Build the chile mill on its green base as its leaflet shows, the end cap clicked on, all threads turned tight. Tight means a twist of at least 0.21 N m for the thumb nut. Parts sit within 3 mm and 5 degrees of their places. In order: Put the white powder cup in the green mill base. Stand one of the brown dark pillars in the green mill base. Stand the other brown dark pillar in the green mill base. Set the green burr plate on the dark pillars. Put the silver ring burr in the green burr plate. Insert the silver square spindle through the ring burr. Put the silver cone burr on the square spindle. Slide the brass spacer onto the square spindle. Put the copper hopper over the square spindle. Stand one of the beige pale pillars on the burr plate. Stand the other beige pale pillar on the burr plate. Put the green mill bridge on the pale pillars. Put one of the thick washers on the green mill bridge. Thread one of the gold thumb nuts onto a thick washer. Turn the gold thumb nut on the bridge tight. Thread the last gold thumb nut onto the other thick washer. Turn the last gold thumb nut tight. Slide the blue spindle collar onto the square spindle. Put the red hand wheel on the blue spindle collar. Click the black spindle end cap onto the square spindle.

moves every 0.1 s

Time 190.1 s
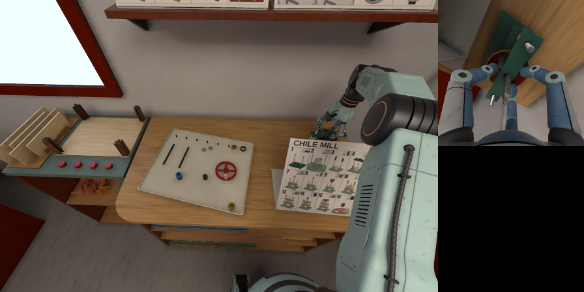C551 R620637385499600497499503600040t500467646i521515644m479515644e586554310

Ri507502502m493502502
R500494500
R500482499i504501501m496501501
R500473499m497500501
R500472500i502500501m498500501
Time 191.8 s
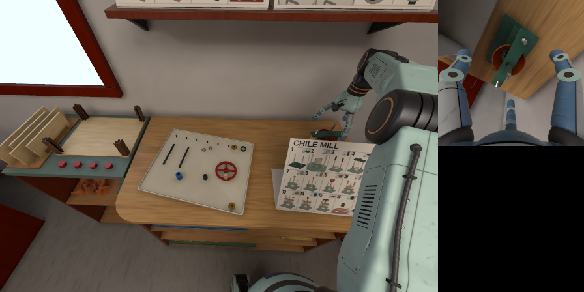C551 R620625385499600497499503600142t500419647i569540647m431540648e585551309

Ri502501499
hold
R499500500t500506500i496498499m505497500
R492498500t500514500i490494500m511494500
R483497501i490494500m510494500
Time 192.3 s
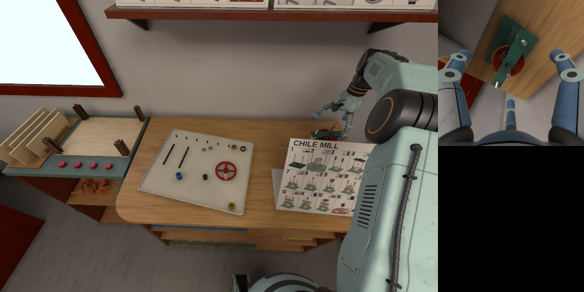C551 R619625385498600497499503600135t500425647i566538647m435537647e584550308

R472501501500501500500t500509500i490494500m510495500
R463508501500502500500t500506500i490495500m510494500
R456511502501503500500i490495500m510494500
R453514502501503500500t500505500i490494500m510494500
R451515502500503500500t500506500i490494500m510494500
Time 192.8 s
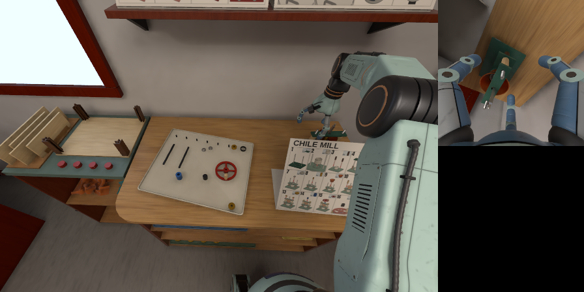C551 R598629386499600498503502600103t500437647i550529647m450529647e574543307

R450516503500503500500t500508500i490494500m510494500
R450516503500503500500t500509500i490494499m510494498
R450516502501503500500t500509500i490494494m510494493
R451516502501502501500t500508500i490494491m510494490
R451516502500502501500t500508500i489494487m511494488
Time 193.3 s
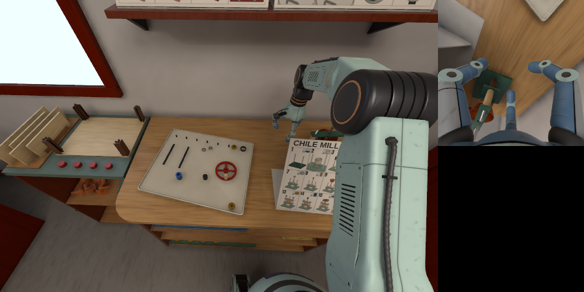C551 R571638387499600498509502600069t500450647i534520642m467519641e561541309

R451516503500503500500t500512494i490494491m510494492
R450516503501503500500t500512491i491495495m509495496
R449516502501503500500t500512488i497498498m502499498
R450516502500503501500t500512491i496498500m503498500
R451516502500503501500t500509495i498499500m502499500
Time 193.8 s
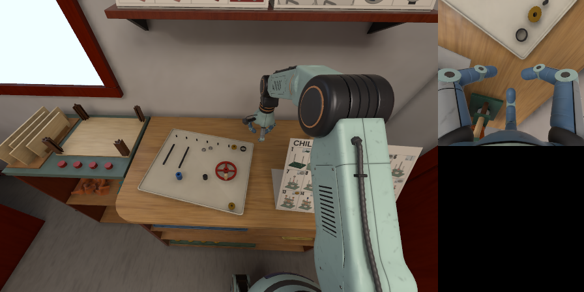C551 R544647388500600498514502599041t500468635i523514633m477513632e549545312

R450516502501503500500t500507498
R449516502501503500500t500499502i498499499m502499499
R450516502t500496502i495497498m505497498
R451516502500502501500t500502499i499500500m501500500
R451516502501503500500m499501501
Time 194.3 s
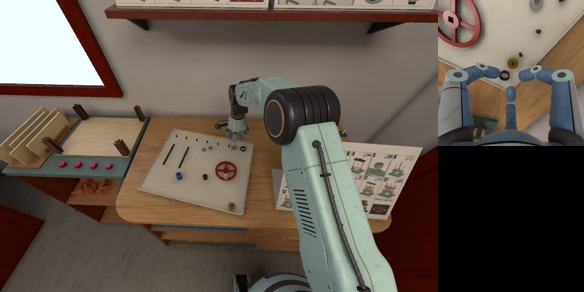C551 R516656389500600499519501598032t500471634i519511632m481511632e535553315

R453516502501503500500i502501501
R454516502501503501500
R459516502m499500500
R465516502500502500500
R476515501
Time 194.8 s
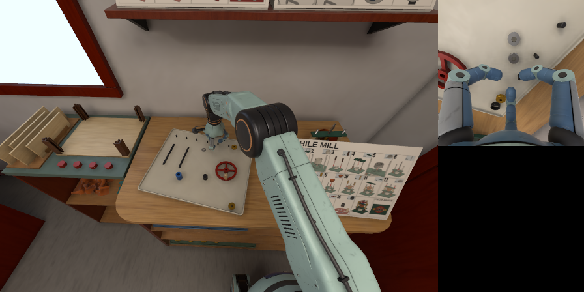C551 R493665390500600500524500597033t500475632i521512633m479512633e522565317

R486514501
R495508501
R499503500
hold
hold
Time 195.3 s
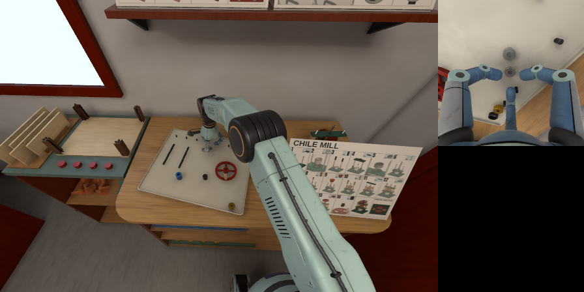C551 R489668391500600500524500597033t500475632i521512633m479512633e520569318

R499505499
R499510498
R499511499501500500500
R500510500
hold
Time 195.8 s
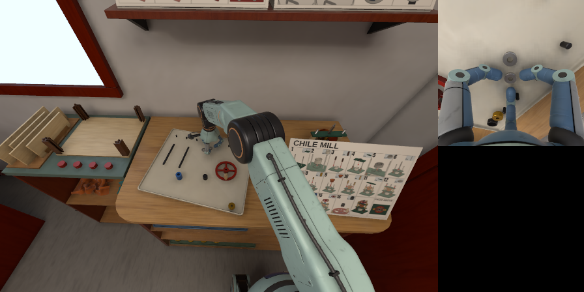C551 R489673390500600501524499597033t500475632i521512633m479512633e520571318

R500502500
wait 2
Rt500505500i496497500m505498500
hold
Rt500505500i496497500m505498500
Rt500503500i495498500m505497500
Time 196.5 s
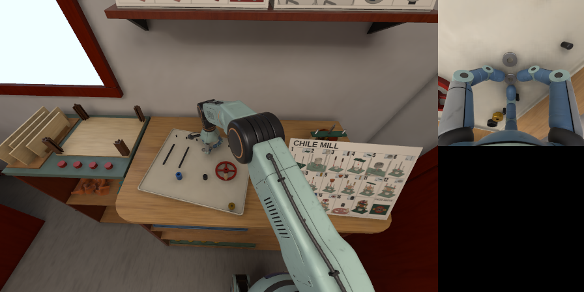C551 R489673390500600501524499597023t500481632i517509633m483510633e520571318

Rt500503500i495498500m504497500
Rt500503500i495498500m504497500
Rt500504500i496497500m505497500
Rt500500499i498499498m502499498
Rt500502498i496497496m505497496
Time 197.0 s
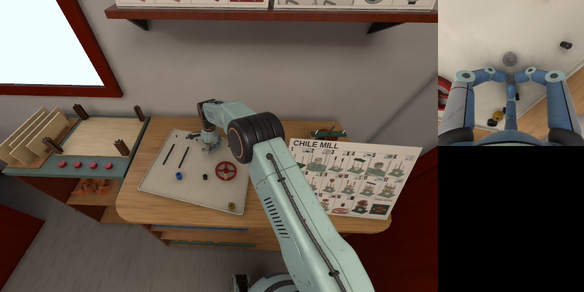C551 R489673390500600501524499597015t500483633i513507633m487507633e520571318

Ri496498496
Rt500503498i495498497
Rm505497496
R500499500m505497497
R500496500
R500493500
R500492500
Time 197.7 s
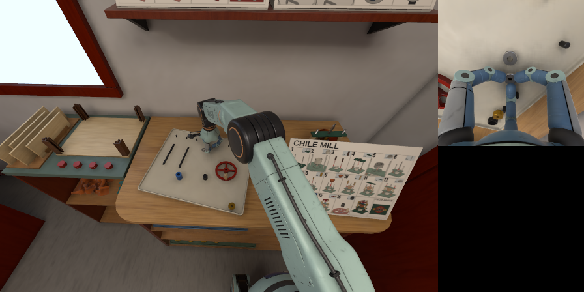C551 R489671390500600501524499597015t500483632i513507632m487507633e520570318

R500491500
R500490500
R500492500
hold
hold
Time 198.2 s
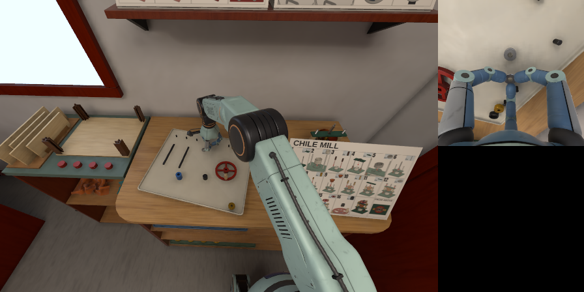C551 R489668390500600501524499597015t500483632i513507632m487507633e520568317

hold
hold
R504491499
R510481497500498500500
R523471494500494500500
R534466491499492500500
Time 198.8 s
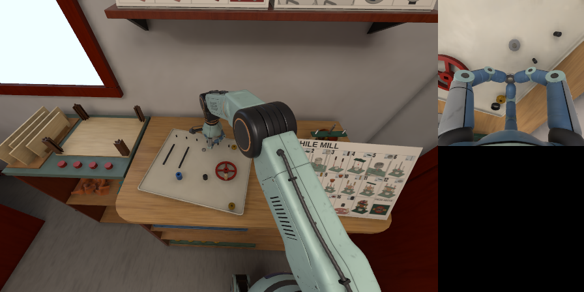C551 R494660389500600501520499598015t500483632i513507632m487507633e524560315

R541463490499490500500
R544463489499489500500m506496496
R546463488499489500500t500504497i494497496m507496495
R547463488499489499500i493497496
R549465489499488499500
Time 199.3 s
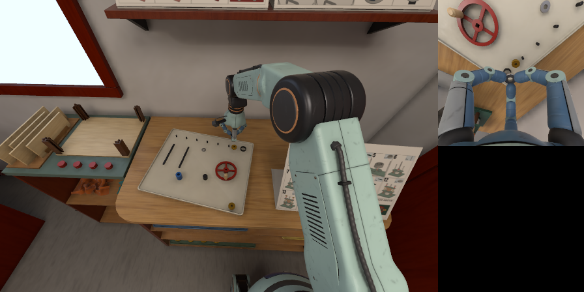C551 R517640383499600500500500600015t500483632i513507632m487507633e537540306

R551468492499488500500
R553472493499488500500
R555476494499487499500
R557480496500486499500
R557483498500486500500
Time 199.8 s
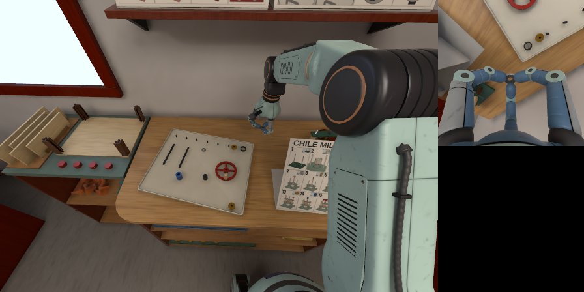C551 R544626379499600500479500598015t500483632i513507632m487507633e551530299

R558486499499486500500
R559490500499486499500
R561493501500486499500
R560495502500486499500
R560497503499486500500
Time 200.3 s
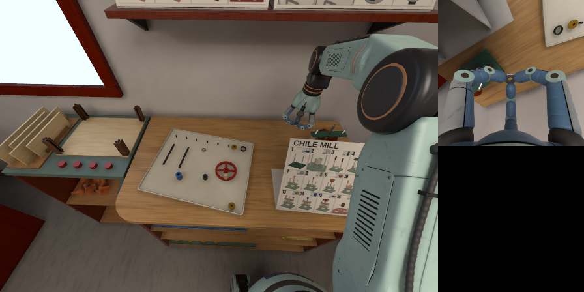C551 R580620379499600499451500587015t500483632i513507632m487507633e564531299

R561498504499486500500
R560500504500486499500
R559500503500486499500
R559500503500486500500
R559501504500486500500
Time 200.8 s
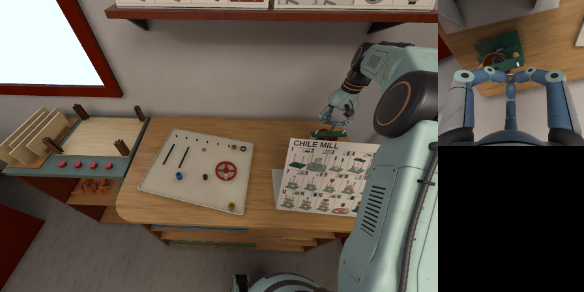C551 R613619381498600498430500571015t500483632i513507632m487507633e580541304

R555502504500487500500
R548504503500488500500
R534508502500492499500
R519511502500496499500
R507507501
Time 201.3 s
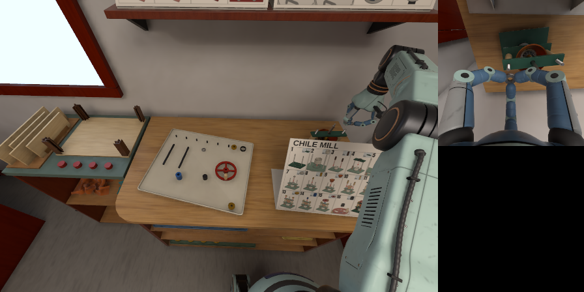C551 R634623383498600497418500557015t500483632i513507632m487507633e593558309

hold
hold
hold
R500506502501500501500
R500512503501499502500
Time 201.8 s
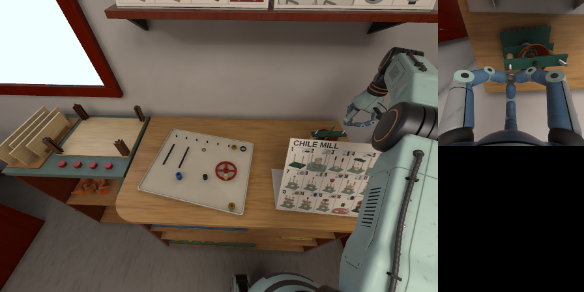C551 R635624383498600498418499557015t500483632i513507632m487507633e593558309

R500514502
R500512501
R499507500
hold
R500500500
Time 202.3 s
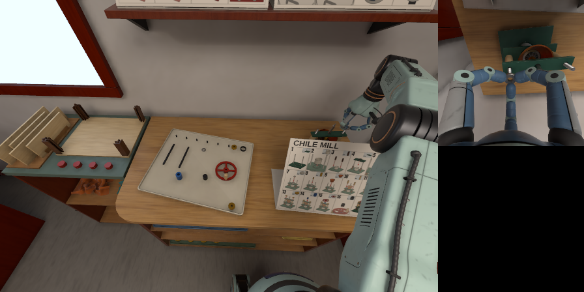C551 R635629384497600498417498556015t500483632i513507632m487507633e594560309

hold
Rt500504498m507495495
hold
R500502501499501501500
R501505501t500503499i496499498m505496496
R501506501499500501500
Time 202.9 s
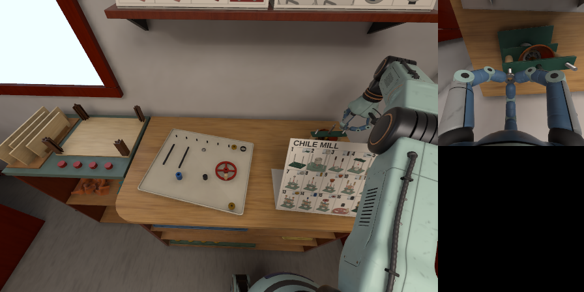C551 R635630384496600497418498557015t500482633i513507632m487507632e594562310

R501506501t500503498
R500507501
R500508500
R500511500
R500514500
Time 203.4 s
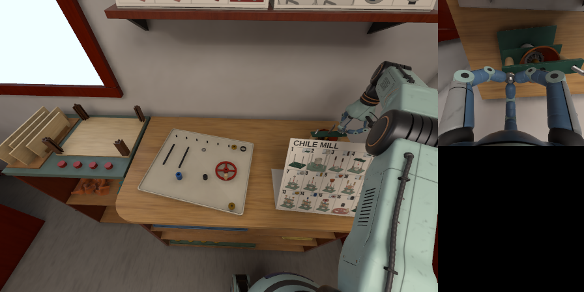C551 R635635384495600497418498557015t500482633i513508632m487506632e595564311

R500512500
R500506500
Ri496497497m504498497
Rt500504498i496496497m505497497
Ri495495496m506497496
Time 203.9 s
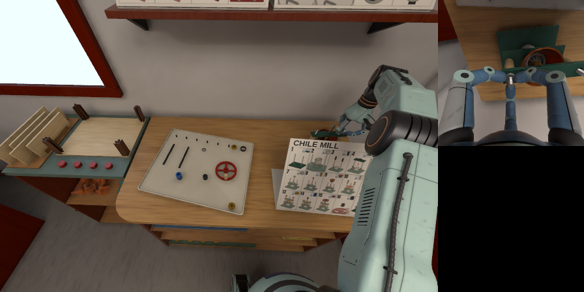C551 R635637384495600497418498557015t500482632i513508633m487507632e595565311

Rt500502499i497498498m503498498
Rt500499500i499500500m500500501
Rt500498500i502501500m498501500
Rt500495500i504502500m496502500
Rt500493500i509505500m492505500
Rt500496500
Ri505502500
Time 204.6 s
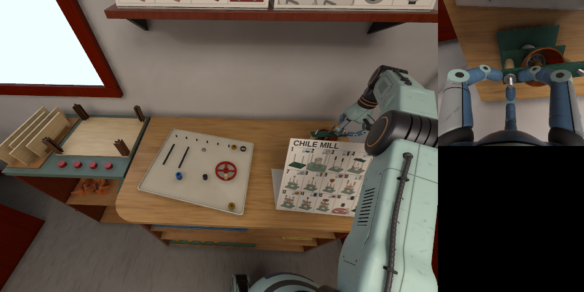C551 R635638384495600497418498557030t500476632i519512632m481510632e595565311

hold
R500494500
R500484500
R497471498
R492459497
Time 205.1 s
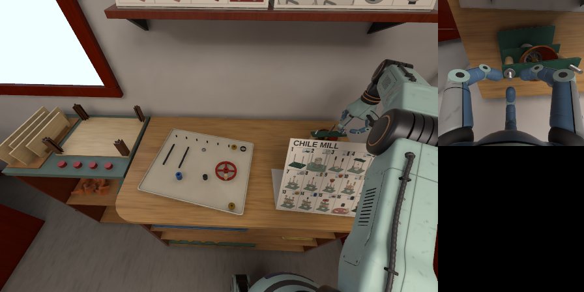C551 R635631384495600497418498557032t500476632i521512632m479511632e594563310

R479458497500499500500
R461468497500498500500
R448487498500497500500
R443505500500496500500
R442517502501496500500
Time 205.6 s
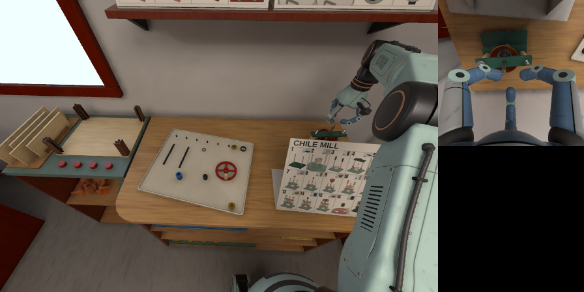C551 R613619383496600497415498553032t500476632i521512632m479511632e582544306

R443520503501496500500
R444520503500496500500
R443521503500496500500
R443521502500496500500
R443521502501496500500
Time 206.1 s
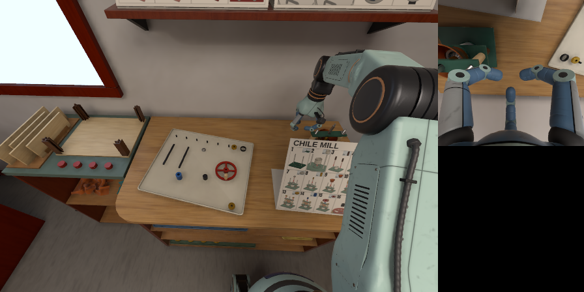C551 R582630384497600498412499547032t500476632i521512632m479511632e567538305

R443521502501496500500
R443521502500496500500
R443521503500496500500
R443522503501496500500
R443521502501497500500
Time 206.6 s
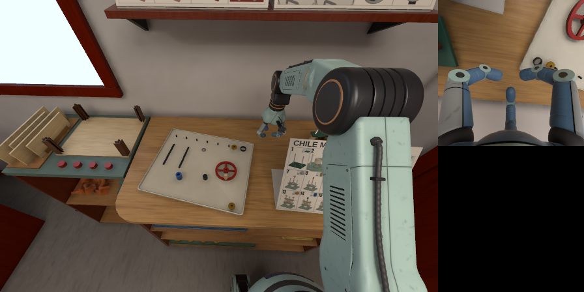C551 R551642385498600499408499540032t500476632i521512632m479511632e553540308

R443521502501497500500
R443520503501496500500
R443521503500496500500
R444521502500496500500
R444521502501496501500
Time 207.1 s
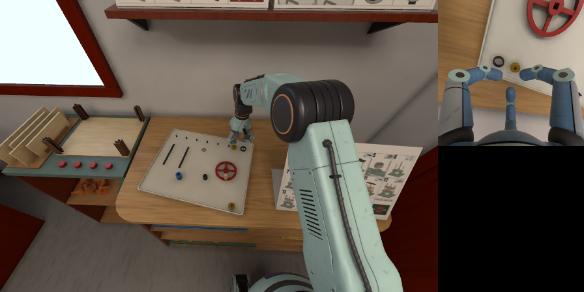C551 R519654386500600499406500533032t500476632i521512632m479511632e537549313

R443521502501496501500
R443521502501496500500
R445520502500496500500
R449519502500497500500
R459516502501498500500
